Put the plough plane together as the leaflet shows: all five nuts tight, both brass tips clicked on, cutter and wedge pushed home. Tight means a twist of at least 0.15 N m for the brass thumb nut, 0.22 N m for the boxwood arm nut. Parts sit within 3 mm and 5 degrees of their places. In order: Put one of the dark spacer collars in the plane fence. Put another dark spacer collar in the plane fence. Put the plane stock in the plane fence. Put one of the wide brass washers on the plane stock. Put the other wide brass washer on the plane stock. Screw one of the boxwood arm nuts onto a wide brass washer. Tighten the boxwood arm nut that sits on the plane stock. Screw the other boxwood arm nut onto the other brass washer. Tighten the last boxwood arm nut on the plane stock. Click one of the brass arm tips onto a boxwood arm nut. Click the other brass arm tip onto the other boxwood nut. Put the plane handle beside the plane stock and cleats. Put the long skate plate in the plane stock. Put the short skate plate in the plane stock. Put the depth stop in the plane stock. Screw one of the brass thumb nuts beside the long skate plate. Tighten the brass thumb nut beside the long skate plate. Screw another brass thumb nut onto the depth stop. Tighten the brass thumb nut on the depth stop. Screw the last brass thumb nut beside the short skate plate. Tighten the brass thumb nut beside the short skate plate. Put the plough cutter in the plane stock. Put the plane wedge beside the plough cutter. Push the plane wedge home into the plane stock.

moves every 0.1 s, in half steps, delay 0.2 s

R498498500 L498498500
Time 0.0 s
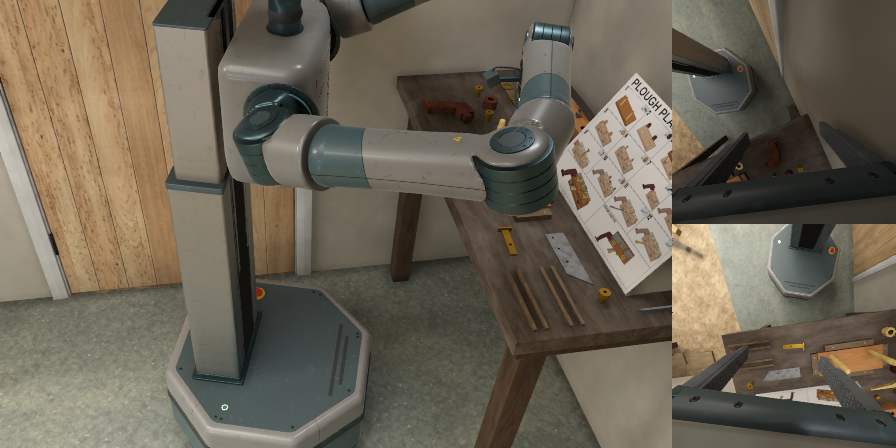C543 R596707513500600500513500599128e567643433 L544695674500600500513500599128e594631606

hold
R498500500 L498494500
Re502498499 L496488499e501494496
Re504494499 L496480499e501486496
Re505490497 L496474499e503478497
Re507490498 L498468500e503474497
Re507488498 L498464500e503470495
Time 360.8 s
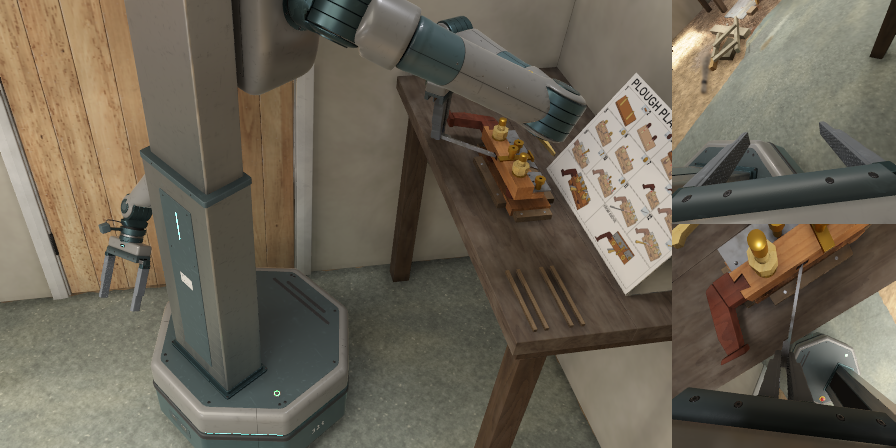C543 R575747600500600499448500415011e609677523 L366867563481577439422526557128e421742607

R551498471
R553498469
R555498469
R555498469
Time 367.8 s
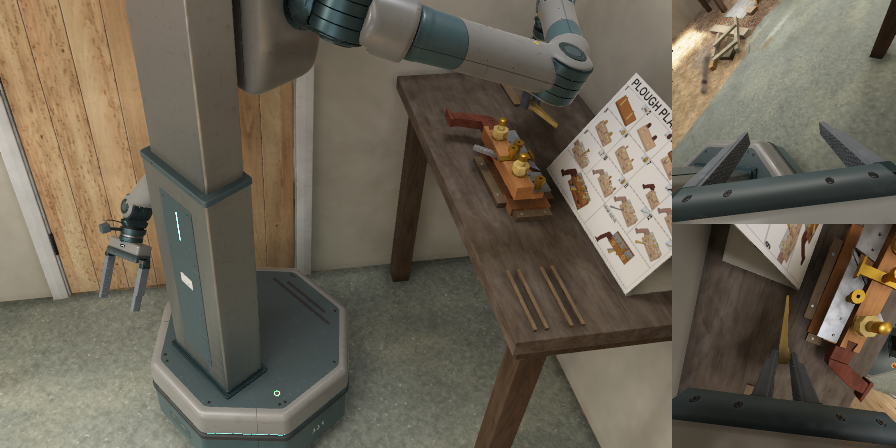C543 R633735621501600501408501462021e614666538 L366867563481577439422526557128e421742607

R382474433498460502500
R374492427498460502500
R370496427498460502500
R370498427498460502500e495500450
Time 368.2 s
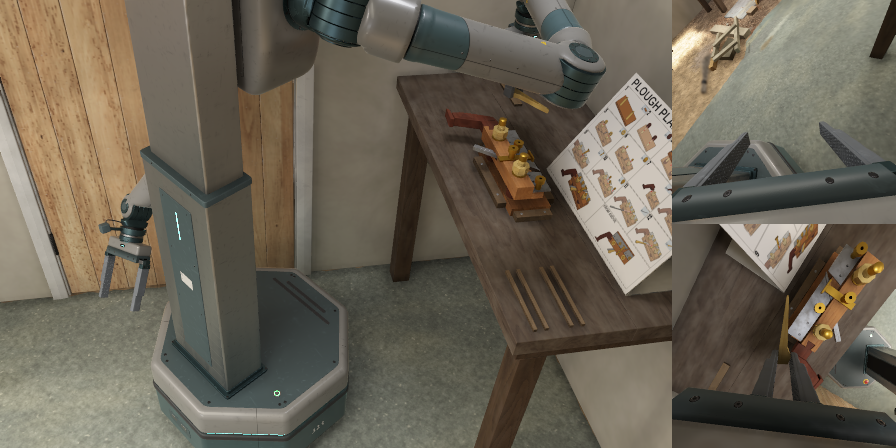C543 R617724612501600500419501442021e615661527 L366867563481577439422526557128e421742607

R370498427498460502500e495500456
R370500427500460502500e495498458
R386522437498466502500e493514470
R417558452498474502500
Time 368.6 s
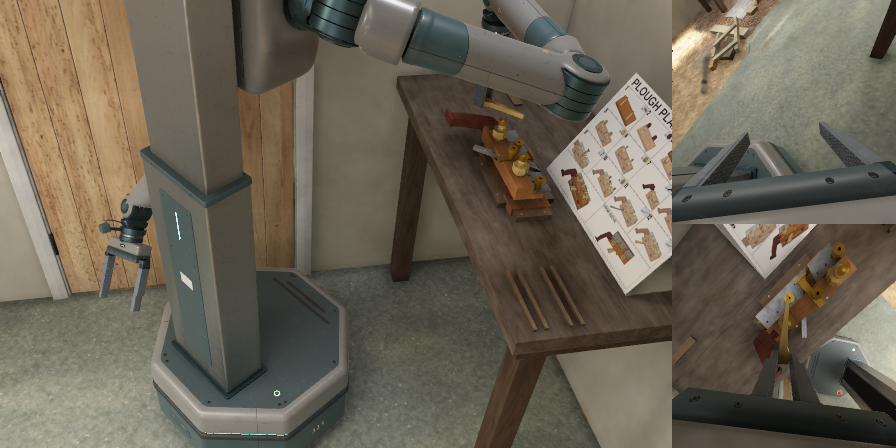C543 R596724600501600500434501425021e614662518 L366867563481577439422526557128e421742607

R449592473
R474612487500492502500
R488604496
R494580498
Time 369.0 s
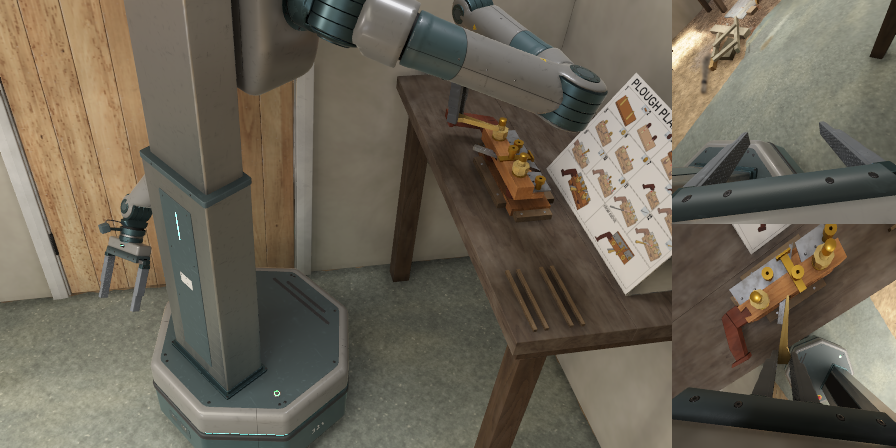C543 R581731592501600500447500415021e612666514 L366867563481577439422526557128e421742607

R496550500
hold
R498508500
hold
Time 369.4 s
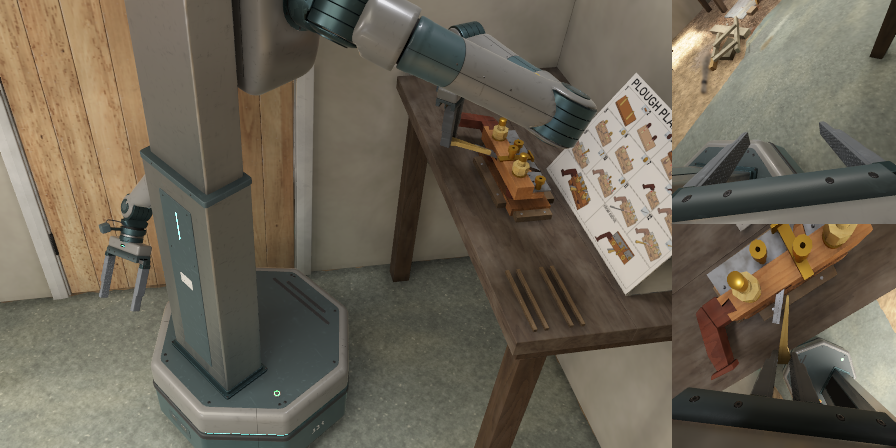C543 R579746591500600500448500414021e610673512 L366867563481577439422526557128e421742607

hold
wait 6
R502498500
R508498500
R512498498
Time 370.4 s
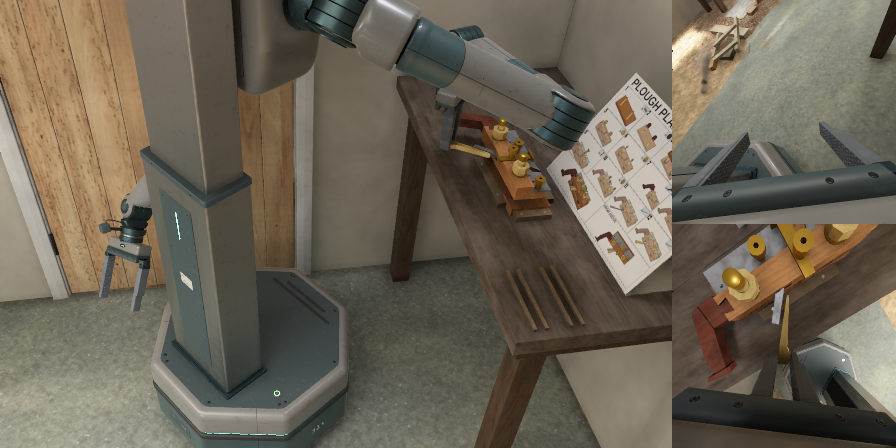C543 R579748591500600500448500414021e609674512 L366867563481577439422526557128e421742607

R514498496
R514498494
R512498494
R510498494
